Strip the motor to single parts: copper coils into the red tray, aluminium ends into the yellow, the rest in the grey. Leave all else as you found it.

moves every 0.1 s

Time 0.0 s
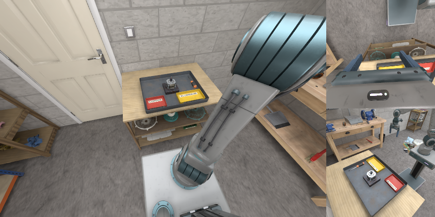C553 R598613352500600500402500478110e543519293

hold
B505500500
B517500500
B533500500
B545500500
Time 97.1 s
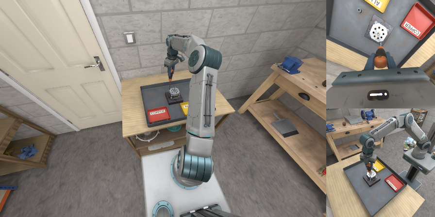C553 R513624430500600500435500424031e538552347

R499504500500440501500
R499504500499440501500
R499504500499440501500
R499504500499440501500
R500504499500440501500
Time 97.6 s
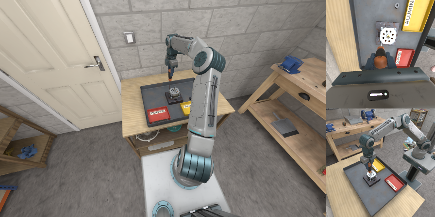C553 R512624431500600500549500413031e543555349

R500503499500446501500
R500497500499473501500
R500492500499504500500
R500491499499532500500e497496498
R500495499500550500500e495495498
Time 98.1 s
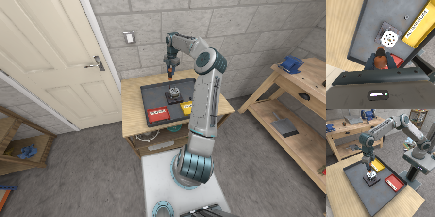C553 R512621430499600499568500427031e545556349

R501499501500557500500
R501500500499559499500
R501499499499560499500
R501499500500560499500
R500499500500559499500
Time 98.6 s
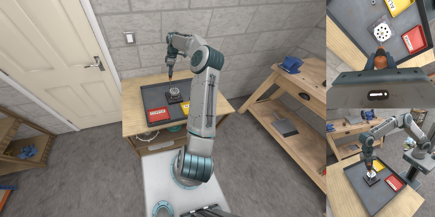C553 R513621430499600499465499406031e539552347

R500500499499559500500
R500500499499559500500
R500500499500559499500e492496498
R500499499500559499500
R501499499500560500500
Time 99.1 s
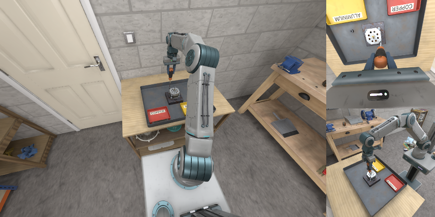C553 R513621430500600499400500490031e533549345

R500500500499560500500
R499500500499559500500
R499500500500559499500
R499499499500559499500
R499500499500559500500
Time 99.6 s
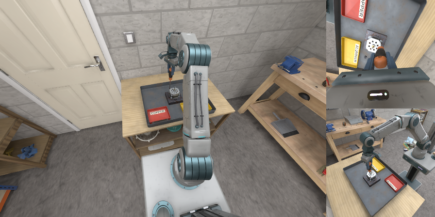C553 R512621430499600499448500586031e526548344

R500500500500560500500
R500500501499560500500
R500499501499557500500
R500501500500547499500
R500502500500535499500e495500500
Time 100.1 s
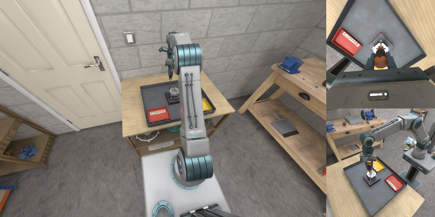C553 R512622430499600499549501587031e519548344

R500506500500519500500
R501510500500506500500
R500507499
R499503500
hold
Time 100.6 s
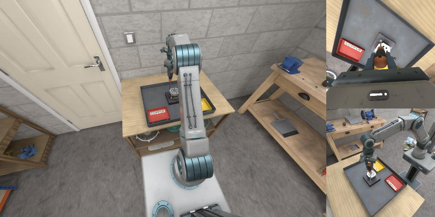C553 R512624430499600500563500578031e519548344

hold
R500504500
hold
R500504500500496500500
R500504500500475500500
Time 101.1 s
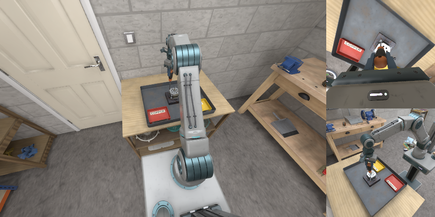C553 R512624430499600500561500579031e519548344

R500504499500453500500
R501504499500443501500
R501504500500441501500
R500504500499440500500
R500504500500440500500
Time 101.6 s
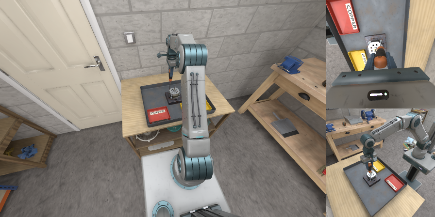C553 R512624430500600500467500594031e524548345

R501504500500440501500
R501504500500440501500e518504504
R501504500499440501500
R501504500499440501500
R500504500500440501500
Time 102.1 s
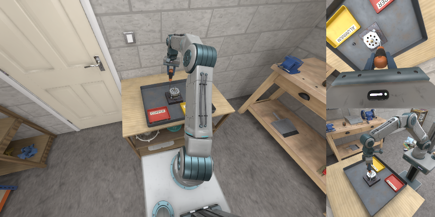C553 R513624430499600500401499513031e532549346

R500504500500441500500
R500504500500441500500
R500504501499440501500
R500504501499440501500
R500504500499440501500
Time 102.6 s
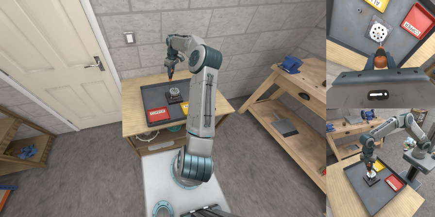C553 R513624430500600500444500417031e538552347

R499504500500440501500e515509505
R499504500500440501500e515510505
R499504500499440501500e513510505
R499504500500440501500e512509504
R499504499500440501500e512509504
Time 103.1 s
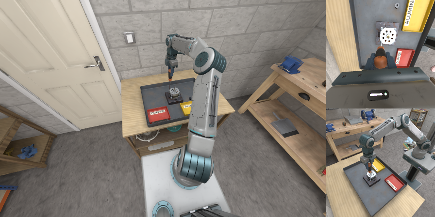C553 R512624431500600500549500413031e544555349

R499503499500446501500
R500498500499473501500
R500492500499504501500
R500491499499532500500
R501495499500550499500
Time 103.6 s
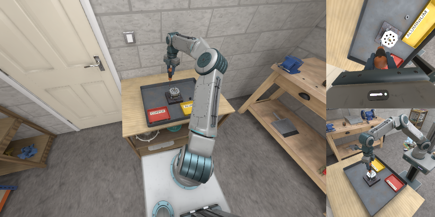C553 R512621430499600499568500427031e545556349

R501499500500558499500
R501499500499559499500
R501499500499559500500e492495498
R501499500500559500500
R501500499499560499500
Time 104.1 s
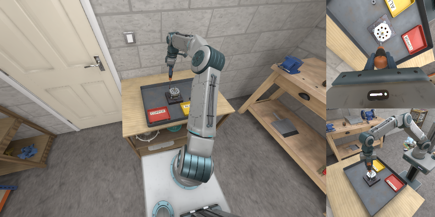C553 R513621430499600500466499406031e540552347

R500500499499560499500
R499500499500559499500
R500499499500559500500
R500499499500559500500
R500500499499559500500e491498498
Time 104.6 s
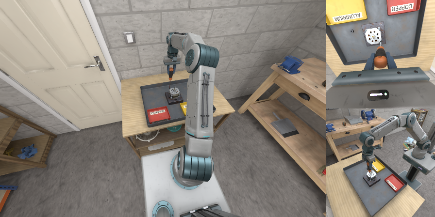C553 R513621430499600500400499491031e533549345

R499500499499560500500
R500500500499560499500
R499500500499559499500
R499500500500559499500
R500499500500559499500
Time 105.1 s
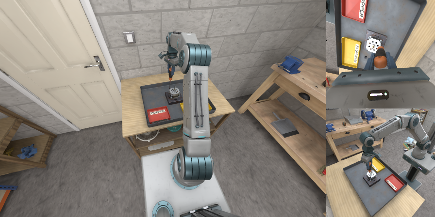C553 R513621430499600499439501579031e526548344

R500499500500559500500e491498499
R499500501500560500500
R500500501500558500500
R500501500500547499500
R500502500500534499500
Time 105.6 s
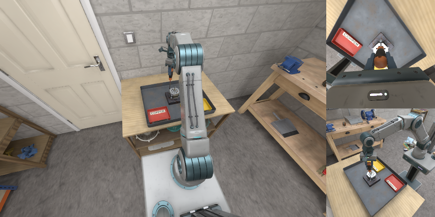C553 R512622430499600500549501587031e520548344

R500506500500519500500
R500509500
R500507500
R500504500500500500500
hold
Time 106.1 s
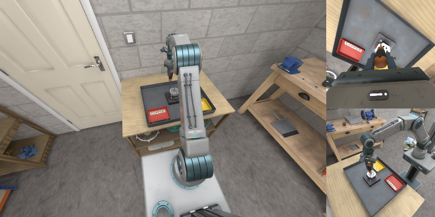C553 R512624430499600500563501578031e519548344

hold
R500504500500475500500
R500504499500450500500
R500504499500441500500
R501504500500441501500e517501503
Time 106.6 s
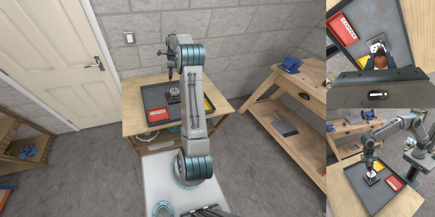C553 R512624430500600500500500600031e522548344

R501504500499441501500e518503503
R501504500500440501500
R501504499500440501500
R501504500500440500500
R501504500500440500500
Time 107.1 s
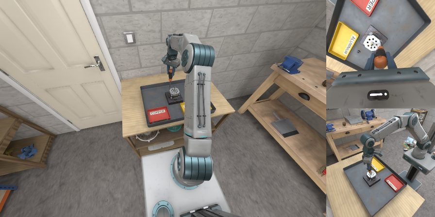C553 R513624430500600500410500544031e530548345

R501504500499440501500
R501504501499441501500
R500504500500441500500
R500504500500440500500e515507504
R500504501499440501500e516510506
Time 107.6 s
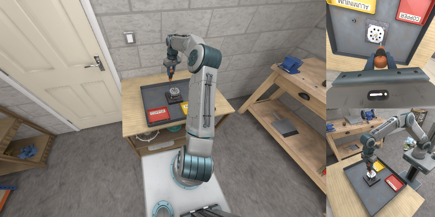C553 R513623430500600500420500440031e536550346

R501504501499440501500e515509506
R500504500500440501500
R499504500500440501500
R499504500499440500500
R499504500499440500500
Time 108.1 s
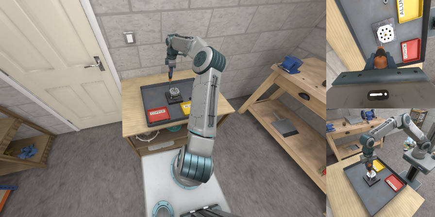C553 R512624430500600500507500400031e542554348

R500504500499441501500
R500504500499441501500
R500503499499445501500
R500498499500472501500e508505502
R500492499499504500500
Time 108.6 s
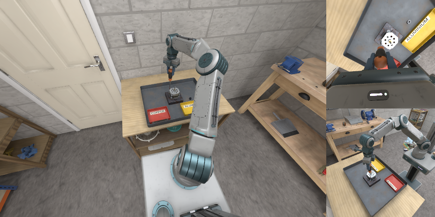C553 R513623430499600500582500442031e547557349

R501491500499532500500
R500495500500551500500
R501499500500558500500
R501499499499559499500
R501499499499559499500e491494498
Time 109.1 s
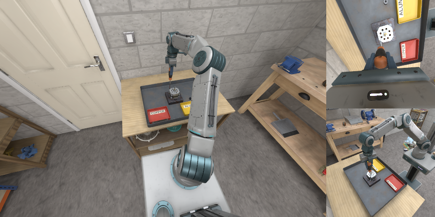C553 R513621430499600499498499400031e542554348

R500499499500559499500
R501500499500559500500
R500500499499559500500
R500500499499560500500
R500500499499560499500
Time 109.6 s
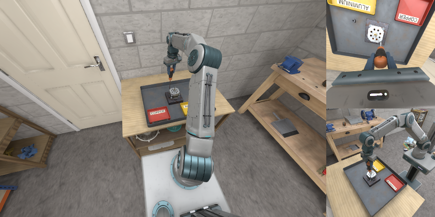C553 R513621430499600499414499448031e536550346

R500499499499559499500
R499499500500559499500e491497498
R499500500500559500500
R500500499500560500500
R500500499500560499500
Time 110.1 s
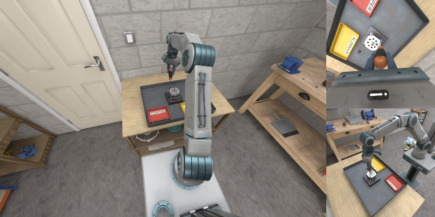C553 R513621429499600499423500564031e530548345

R499500500499559499500
R499499501499559500500
R499500501500559500500
R499499500500559499500
R499499500500558499500
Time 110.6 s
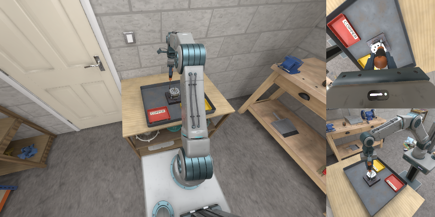C553 R512621430499600499524501597031e523548344

R500501501500548500500
R501503501500535500500e497501500
R501506500500519500500
R500509499
R500507499
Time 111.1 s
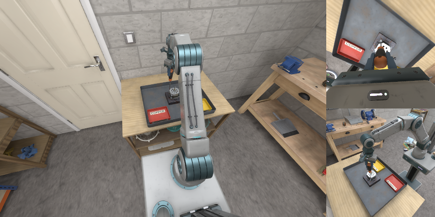C553 R512624430499600500563501578031e520548344

hold
hold
R500504500499476500500
R499504499500453500500
R500504499500445500500
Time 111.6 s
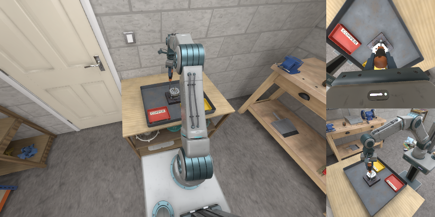C553 R512624430500600500524500597031e522548344

R500504500500444501500
R500504500499443501500
R500504500500443501500
R500504499500444501500
R500504499500444501500e516503503
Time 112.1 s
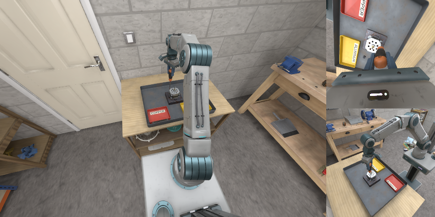C553 R512624430500600500428500570031e527548345

R500504500499443501500
R500504500499443501500
R500504500499443501500
R500504500500443501500
R500504500499444501500
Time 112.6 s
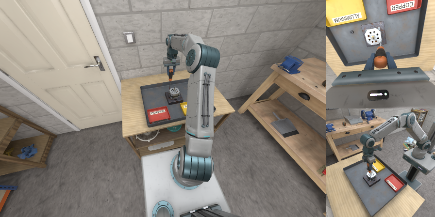C553 R513623430500600500402500482031e534550346

R500504500499444501500
R500504500499443501500
R500504500499443501500e516508505
R499504500499444501500e516509505
R499504500499444501500
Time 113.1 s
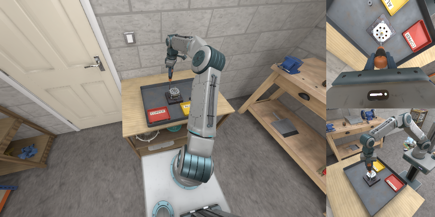C553 R513624430500600500475500403031e541553347

R499504499499443501500
R499503499499448501500
R500498499499474501500
R500491499498505501500
R500486499499531500500
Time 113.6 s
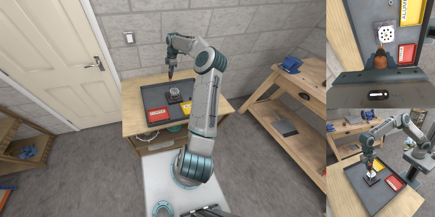C553 R512621430499600499517499401031e544554348

R501487500499548500500
R503491500499555500500
R506495501500556499500e494495497
R509498502500556499500
R512499502499557500500
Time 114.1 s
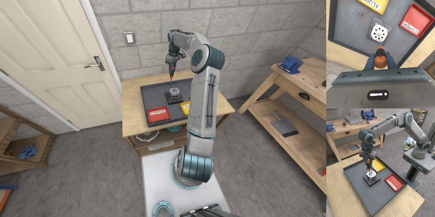C553 R516618430499600499424499435031e539551346

R515499503499557500500
R516500504500556499500
R517500504500556499500
R517500504499556500500
R515500504499556500500
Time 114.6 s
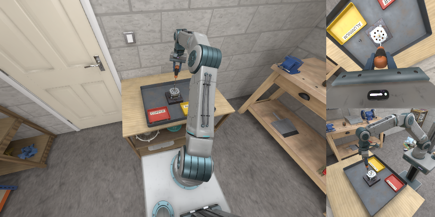C553 R524618433499600499407499536031e536550346

R513500503500557499500
R509500502500557499500e496500500
R507501502500556499500
R505503502499556500500
R502504501500556500500
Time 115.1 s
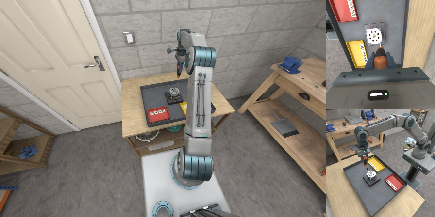C553 R529619434499600499486501599031e533551347

R500506500500556499500
R500508500500555499500
R500508501500544500500
R500506500500531500500
R500508500500516500500
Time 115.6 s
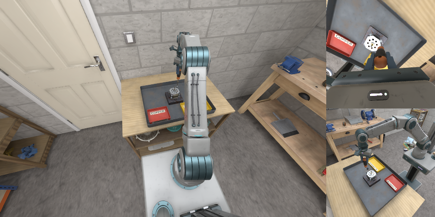C553 R528623434499600500562501579031e528551347

R500510500500505500500
R500507500
R500505500
hold
hold
R500505500500475500500
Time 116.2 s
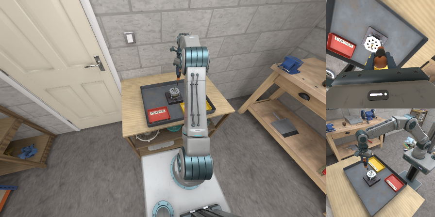C553 R529624434499600500560501580031e528552348

R500505499500450500500e513500500
R500505499500441500500
R501505499500441501500
R501506500500441501500
R501505500500440501500
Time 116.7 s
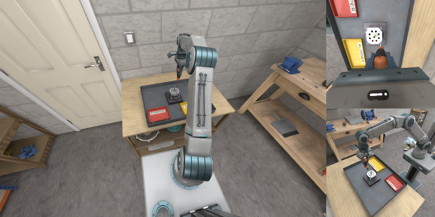C553 R529624434499600500457500590031e534551347

R501504500500440500500
R500504500500440500500
R501504500500440501500
R501504500500440501500e517505502
R500505500500440501500
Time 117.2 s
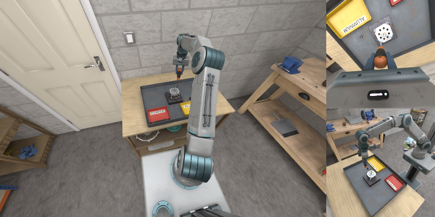C553 R529624434500600500400500502031e540553348

R500505501499441501500
R500505501499441501500
R500505500500440501500
R500505500500440501500
R499505500499440501500
